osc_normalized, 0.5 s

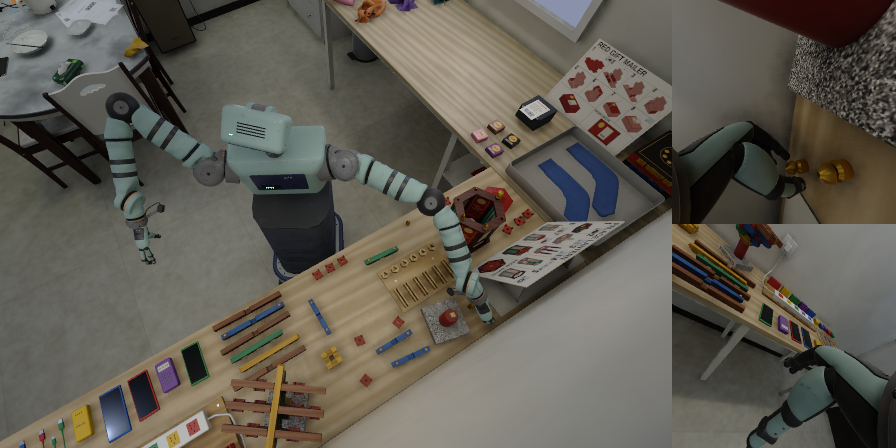R 315 -459 954, 0 0 -100, 100 0 0, 81, tips 13 -10 103, 18 89 104, 3 90 105. L 530 725 806, -14 51 -85, -97 -26 0, 16, tips 13 -19 105, 13 -59 105, 5 -36 63. Base. Camera 777 235 2052, -44 -4 -90, 0 100 -4

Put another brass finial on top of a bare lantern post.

[0.000, 0.000, 0.000, 0.000, 0.000, 0.000, -1.00, 0.000, 0.000, 0.000, 0.000, 0.000, 0.000, 0.000, 0.000, 0.000, 0.002, 0.000, -0.039, 0.000, 0.000, 0.000, 0.80, 0.000, -0.044, -0.007, 0.000, 0.026, 0.000, 0.000, 0.000, 0.000, 0.000, 0.000, 0.000]
